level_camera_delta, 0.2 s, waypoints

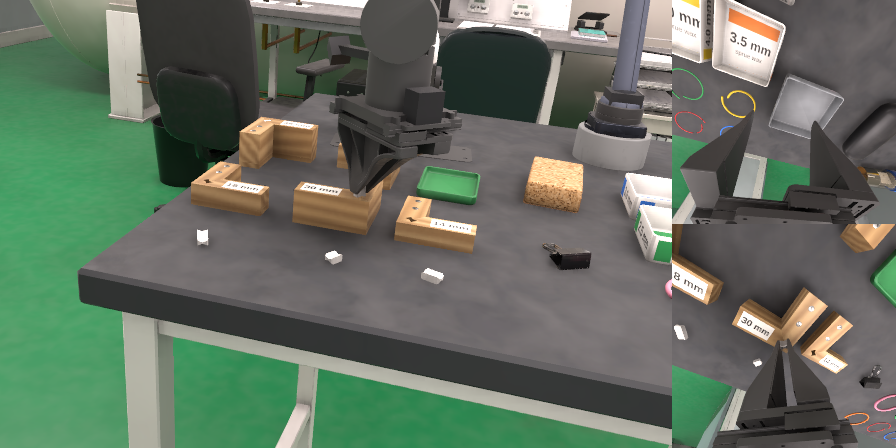R 43 236 650, 0 100 0, 85 0 52, 9. L 658 178 530, -2 100 -2, 100 1 -9, 75. Camera 287, 3 40 92, 100 -8 0

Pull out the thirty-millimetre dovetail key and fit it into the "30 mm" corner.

R500502501500500500507 L500500500
